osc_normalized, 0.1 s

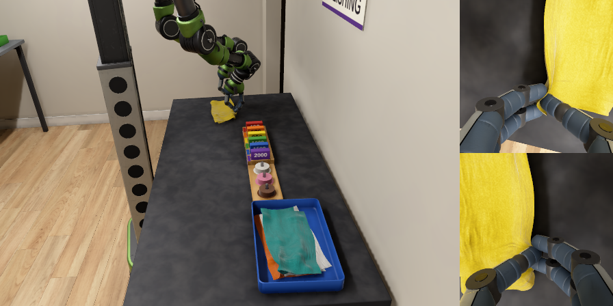R 356 93 38, 4 17 -98, 100 -8 3, 0, tips 0 -3 144, 12 4 148, -12 -1 144. L 370 250 45, 8 -13 -99, -99 7 -9, 0, tips 0 13 142, 12 2 145, -12 1 143. Base. Camera 2 -1469 737, 17 85 -50, 97 -23 -5

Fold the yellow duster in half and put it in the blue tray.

[0.003, 0.004, -0.002, -0.012, 0.003, -0.023, 1.00, 0.000, 0.000, 0.000, 0.000, 0.000, 0.000, 0.000, 0.000, 0.000, 0.025, 0.003, -0.017, 0.001, 0.015, -0.024, 1.00, 0.000, 0.000, 0.000, 0.000, 0.000, 0.000, 0.000, 0.000, 0.000, 0.000, 0.000, 0.000]
